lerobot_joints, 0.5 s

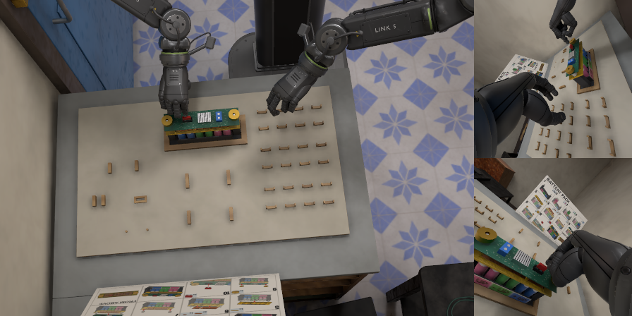R joints 40 75 -91 124 -21 -56 107, 423 -303 140, 32 -3 -95, 94 -9 33, 0, tips 19 37 68, 15 39 104, 5 37 62, -9 34 56, -19 32 51. L joints 69 22 -111 107 12 -41 65, 424 -79 142, 19 -11 -98, -52 83 -20, 33, tips 13 -17 105, 20 -63 105, 5 -62 106, -8 -34 55, -18 -33 50. Torso joints 925. Base. Camera 961 -153 1364, -32 -3 -95, 7 100 -6
{"right_j1.pos": 39.9, "right_j2.pos": 75.3, "right_j3.pos": -91.1, "right_j4.pos": 124.1, "right_j5.pos": -20.8, "right_j6.pos": -55.6, "right_j7.pos": 107.1, "right_grip.pos": 0, "right_thumb_x.pos": 18.7, "right_thumb_y.pos": 36.8, "right_thumb_z.pos": 68.0, "right_index_x.pos": 14.7, "right_index_y.pos": 38.6, "right_index_z.pos": 104.0, "right_middle_x.pos": 5.0, "right_middle_y.pos": 36.6, "right_middle_z.pos": 62.3, "right_ring_x.pos": -8.8, "right_ring_y.pos": 33.9, "right_ring_z.pos": 56.1, "right_little_x.pos": -18.9, "right_little_y.pos": 32.3, "right_little_z.pos": 50.7, "left_j1.pos": 69.2, "left_j2.pos": 22.0, "left_j3.pos": -111.2, "left_j4.pos": 107.1, "left_j5.pos": 11.5, "left_j6.pos": -41.3, "left_j7.pos": 65.0, "left_grip.pos": 41, "left_thumb_x.pos": 12.9, "left_thumb_y.pos": -16.5, "left_thumb_z.pos": 104.6, "left_index_x.pos": 20.3, "left_index_y.pos": -62.6, "left_index_z.pos": 105.3, "left_middle_x.pos": 5.1, "left_middle_y.pos": -62.1, "left_middle_z.pos": 105.5, "left_ring_x.pos": -8.5, "left_ring_y.pos": -34.3, "left_ring_z.pos": 55.0, "left_little_x.pos": -17.6, "left_little_y.pos": -33.2, "left_little_z.pos": 49.5, "t1.pos": 925.4, "forward.pos": 0.0, "left.pos": 0.0, "turn_left.pos": 0.0}

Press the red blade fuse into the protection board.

{"right_j1.pos": 38.8, "right_j2.pos": 74.0, "right_j3.pos": -91.3, "right_j4.pos": 122.1, "right_j5.pos": -22.5, "right_j6.pos": -55.4, "right_j7.pos": 108.4, "right_grip.pos": 0, "right_thumb_x.pos": 18.3, "right_thumb_y.pos": 36.9, "right_thumb_z.pos": 67.7, "right_index_x.pos": 14.8, "right_index_y.pos": 38.2, "right_index_z.pos": 104.0, "right_middle_x.pos": 5.0, "right_middle_y.pos": 36.5, "right_middle_z.pos": 62.1, "right_ring_x.pos": -8.8, "right_ring_y.pos": 33.7, "right_ring_z.pos": 56.6, "right_little_x.pos": -18.9, "right_little_y.pos": 32.6, "right_little_z.pos": 50.9, "left_j1.pos": 69.2, "left_j2.pos": 22.0, "left_j3.pos": -111.2, "left_j4.pos": 107.1, "left_j5.pos": 11.5, "left_j6.pos": -41.3, "left_j7.pos": 65.0, "left_grip.pos": 41, "left_thumb_x.pos": 13.4, "left_thumb_y.pos": -16.9, "left_thumb_z.pos": 104.9, "left_index_x.pos": 21.0, "left_index_y.pos": -62.8, "left_index_z.pos": 105.2, "left_middle_x.pos": 5.1, "left_middle_y.pos": -62.0, "left_middle_z.pos": 105.6, "left_ring_x.pos": -8.5, "left_ring_y.pos": -34.3, "left_ring_z.pos": 54.5, "left_little_x.pos": -18.2, "left_little_y.pos": -33.2, "left_little_z.pos": 49.0, "t1.pos": 925.4, "forward.pos": 0.0, "left.pos": 0.2, "turn_left.pos": 0.0}
